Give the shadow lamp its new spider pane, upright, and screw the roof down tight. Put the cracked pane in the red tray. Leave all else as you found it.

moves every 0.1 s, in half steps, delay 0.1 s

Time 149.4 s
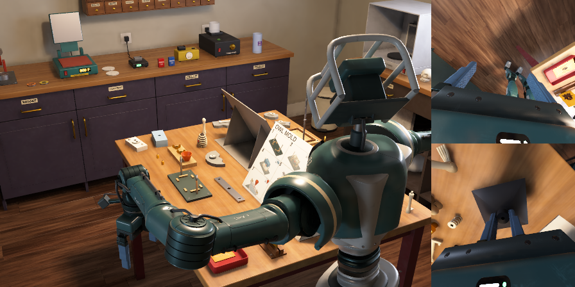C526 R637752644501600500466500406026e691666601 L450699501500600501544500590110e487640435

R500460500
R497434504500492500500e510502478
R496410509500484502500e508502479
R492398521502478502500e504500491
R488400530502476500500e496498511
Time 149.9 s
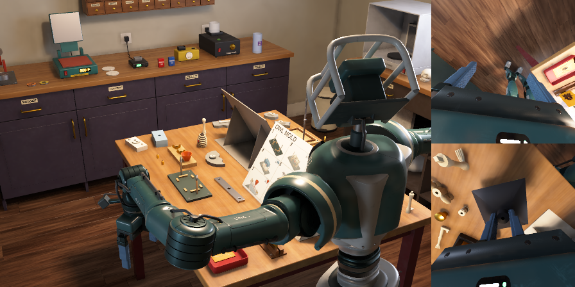C526 R637737645500600500472500404026e693665597 L450699501500600500544500590110e487640435

R482404541500474500500e488496532
R478412551500474500500e481498545
R472418560502474502500e471496558
R469426567502474502500
R465434577502472500500
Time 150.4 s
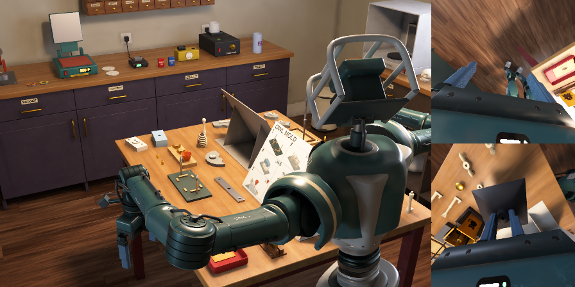C526 R632712656498600501496501400026e689665605 L450699501500600501544500590110e487640435

R464444581502472500500
R461452586502472502500
R461460588502472502500
R460468594502468500500
R459476596504468501500
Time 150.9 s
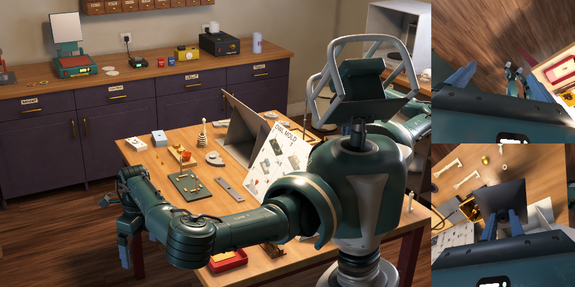C526 R622697678496600501522502403026e676659624 L450699501500600501544500590110e487640435

R459488596504474501500
R463502589502480500500
R470516570
R481526547
R494532523
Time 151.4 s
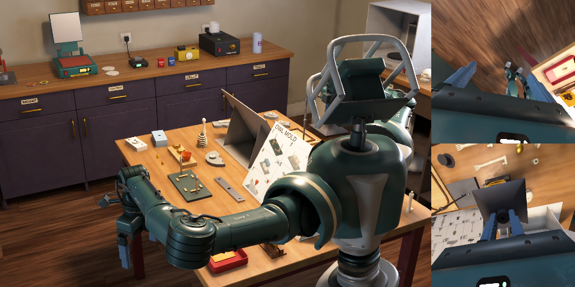C526 R611695701494600500543503410026e655655639 L450699501500600500544500590110e487640435

R500530508502500500500
R502524500
R502516500
R500508500
hold
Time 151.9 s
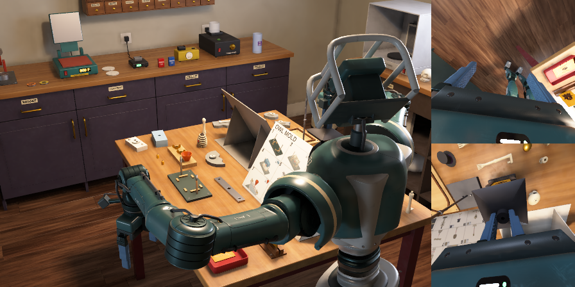C526 R610702705494600501543504410026e653656640 L450699501500600501544500590110e487640435

R500500498
hold
hold
R500504500
R498508498502500498500
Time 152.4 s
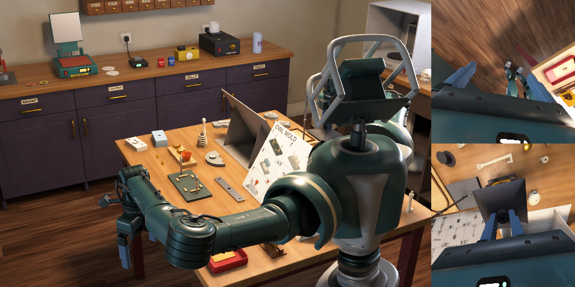C526 R610702704494600501543504410026e653656640 L450699501500600501544500590110e487640435

R498510498
R500508500
R500508500
R500508500
R500508500
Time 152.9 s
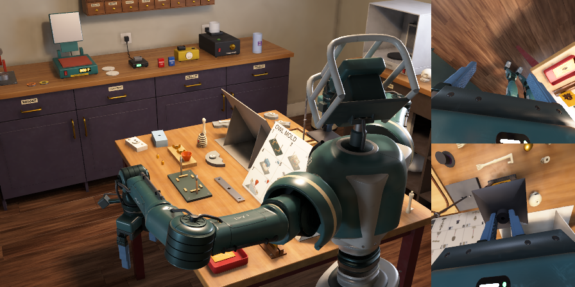C526 R610705704495600502543504410026e654657639 L450699501500600501544500590110e487640435

R502508498
R502508498
R502508498
R502510498
R502510498
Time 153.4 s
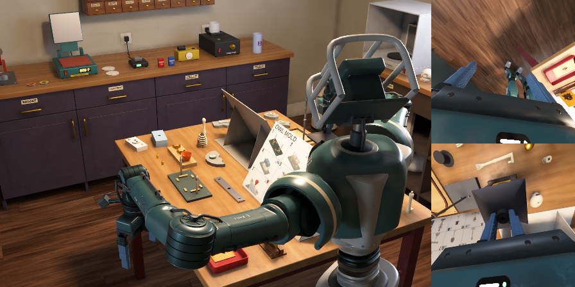C526 R610707704494600503543505410026e654657639 L450699501500600501544500590110e487640435

R502510498
R503508496
R502510498498500498500
R500510498497500495500
R500512498497500495500
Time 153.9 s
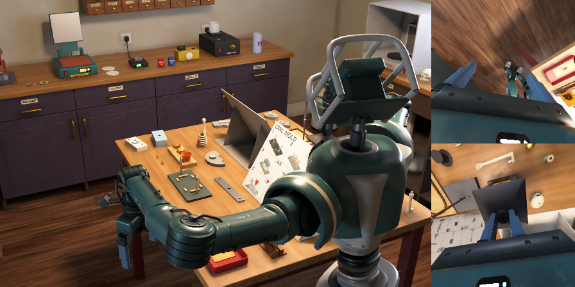C526 R610710704495600503543505410026e654658639 L450699501500600501544500590110e487640435

R498512498497500493500
R500510500497500493500
R500510500
R498510498498500498500
R500510498e496494501 Le500502500
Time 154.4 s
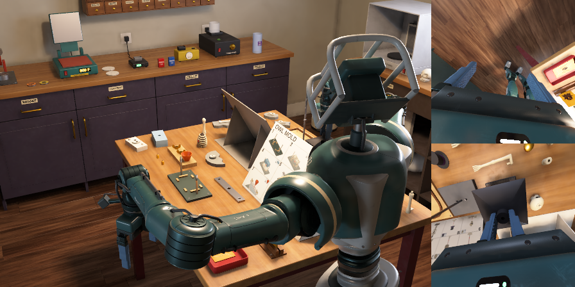C526 R610713705499600501543501410026e651658640 L450699501500600501544500590110e487640435

R500510498
R500508498
R500510498
R502512500
R502510500
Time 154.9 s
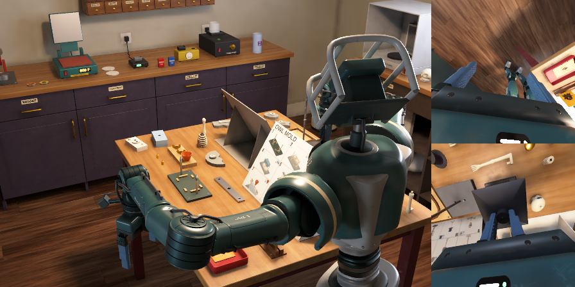C526 R610716704500600501543501410026e651658641 L450699501500600501544500590110e487640435

R500510498
R500510498
R500510498
R500506498
hold
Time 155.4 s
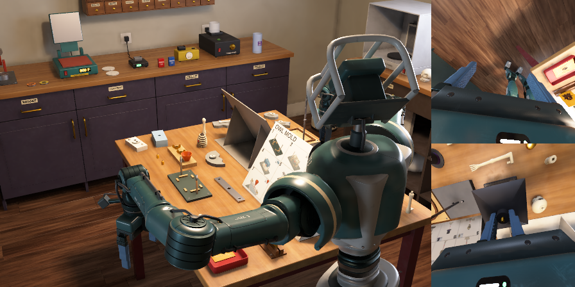C526 R610719705499600501543501410026e651659641 L450699501500600501544500590110e487640435

hold
R500500500500500500500
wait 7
R500500500500500500518
hold
hold
hold
hold
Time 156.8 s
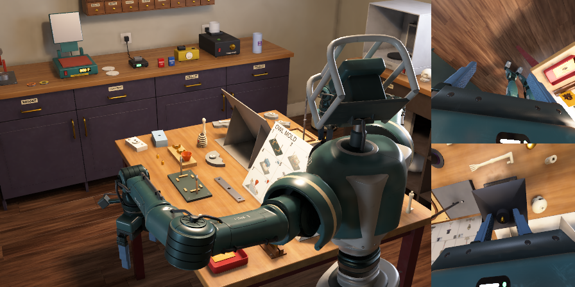C526 R610719705499600501543501410044e651659641 L450699501500600501544500590110e487640435

R500494500
R500486500
R500472500498500498500
R500460500
R502450498500490500500
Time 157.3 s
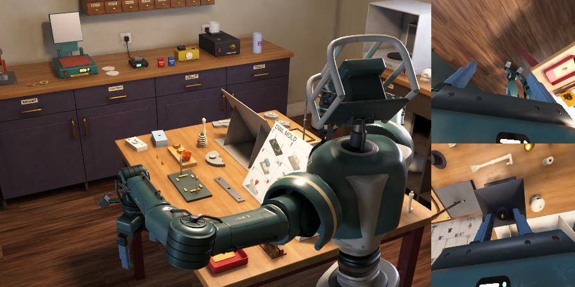C526 R610714704500600500543500410044e651658641 L450699501500600501544500590110e487640435

R509448498500480500500
R517458495500474500500
R523472494500474500500
R532484492498474500500
R543492490498474500500
